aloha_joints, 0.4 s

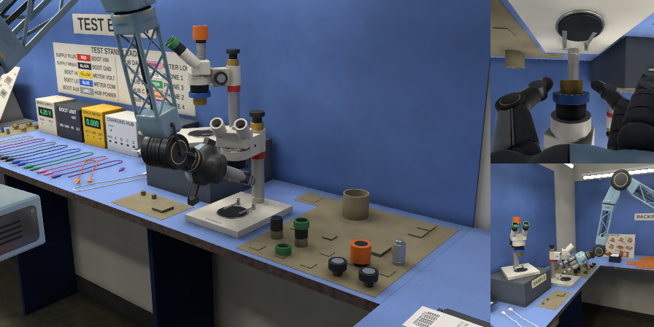R joints -6 50 -4 120 3 -52 -85, 842 19 128, 89 -1 -46, 3 100 3, 72, tips 0 -49 176, 30 122 159, 0 46 178, -30 124 157. Torso joints 623. Base. Camera -322 -855 599, 78 56 -29, 58 -82 -2
[-0.099, 0.871, -0.067, 2.087, 0.048, -0.906, -1.485, 0.47, 0.000, -0.049, 0.176, 0.030, 0.122, 0.159, 0.000, 0.046, 0.178, -0.030, 0.124, 0.157, 0.623, 0.000, 0.000, 0.000]

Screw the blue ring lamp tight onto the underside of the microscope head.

[-0.178, 0.875, -0.087, 2.074, 0.264, -0.890, -1.529, 0.32, 0.000, -0.036, 0.176, 0.030, 0.125, 0.157, 0.000, 0.033, 0.178, -0.030, 0.125, 0.157, 0.623, 0.000, 0.000, 0.000]
